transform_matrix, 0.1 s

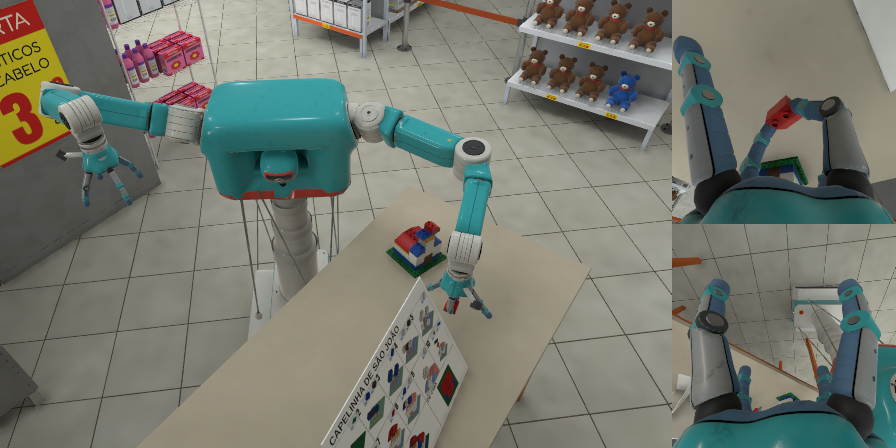R 327 -393 326, 0 0 -100, -70 71 1, 126, tips 0 -73 123, 72 0 123, 0 72 123, -72 0 123. L 531 454 64, 0 1 -100, 88 -47 0, 25, tips 0 18 122, 91 0 113, 0 -21 122, -90 0 114. Base. Camera 1315 167 1137, -71 -1 -70, 2 100 -3
right matrix: -0.711 -0.703 -0.003 0.327 -0.703 0.711 0.004 -0.393 -0.001 0.005 -1.000 0.326; gripper: 0.126; thumb: 0.000 -0.073 0.123; index: 0.072 0.000 0.123; middle: 0.000 0.072 0.123; ring: -0.072 0.000 0.123
left matrix: 0.472 0.882 0.005 0.531 0.882 -0.472 0.008 0.454 0.009 0.000 -1.000 0.064; gripper: 0.025; thumb: 0.000 0.018 0.122; index: 0.091 0.000 0.113; middle: 0.000 -0.021 0.122; ring: -0.090 0.000 0.114
base: 0.000 0.000 0.000

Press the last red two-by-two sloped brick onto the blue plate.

right matrix: -0.711 -0.703 -0.002 0.327 -0.703 0.711 0.005 -0.393 -0.002 0.005 -1.000 0.326
left matrix: 0.255 0.967 0.002 0.488 0.967 -0.255 0.008 0.444 0.009 0.000 -1.000 0.111; gripper: 0.010; thumb: 0.000 -0.006 0.106; index: 0.087 0.000 0.116; middle: 0.000 0.015 0.097; ring: -0.086 0.000 0.117
